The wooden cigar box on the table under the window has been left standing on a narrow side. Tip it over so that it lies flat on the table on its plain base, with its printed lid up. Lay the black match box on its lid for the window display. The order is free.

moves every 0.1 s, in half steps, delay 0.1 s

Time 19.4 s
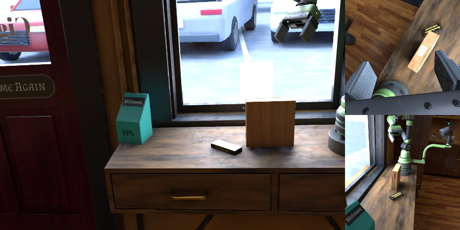C520 R590547549447572456447512584094

hold
R494508500500502500500
R485518500500506498500
R475536500501512496500
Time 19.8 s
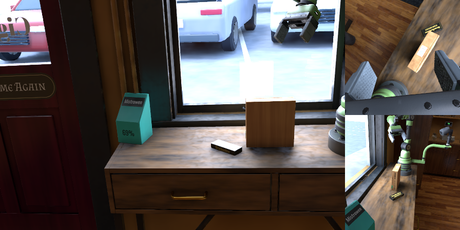C520 R590547549446572456447512584094

R465550501501518496500
R456564501500524494500
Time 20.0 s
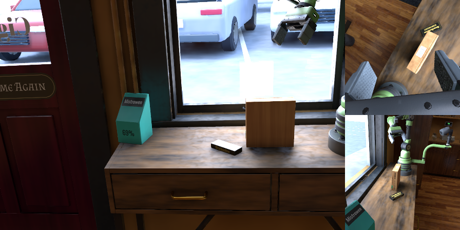C520 R588550550446573458449512585094

R451570504500530492500
R450574504502536490500
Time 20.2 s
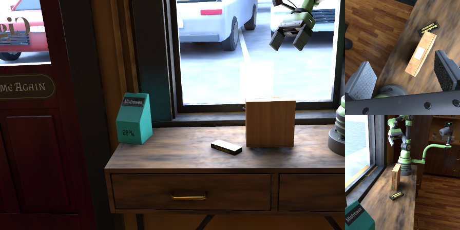C520 R585554550445573461455513588094

R449574506504538491500
R451574504507540489500
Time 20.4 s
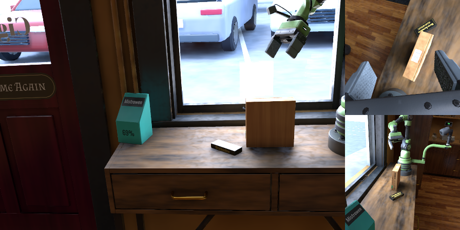C520 R580560550443575466463514592094

R455574507507542489500
R457572506509542488500
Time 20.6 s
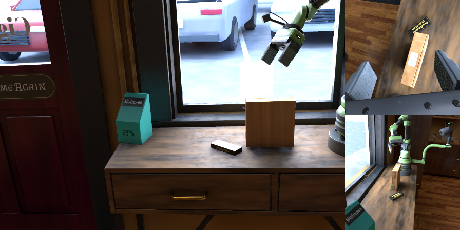C520 R576567550442577473474513596094

R459572508513542489500
R461572507516540487500
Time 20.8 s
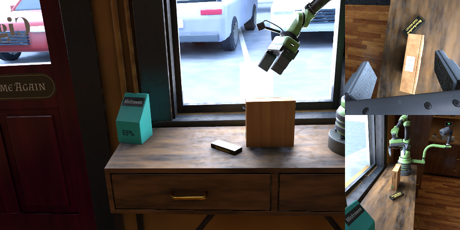C520 R573573551442579482486512598094

R465570508516538487500
R471564507515530489500
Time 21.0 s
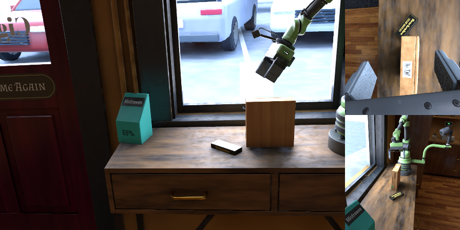C520 R569578551443582492497508600094

R478556505513522489500
R487540503
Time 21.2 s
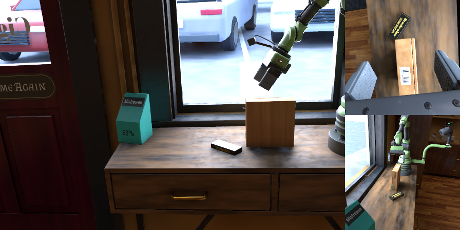C520 R567584552446584501507504600094

R493522502503506495500
hold
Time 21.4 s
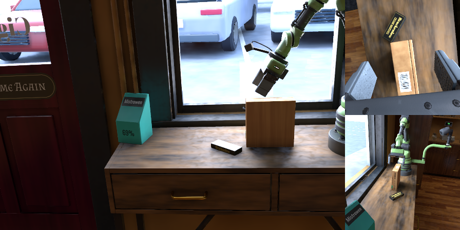C520 R565588552449586506512501599094

hold
R500500500
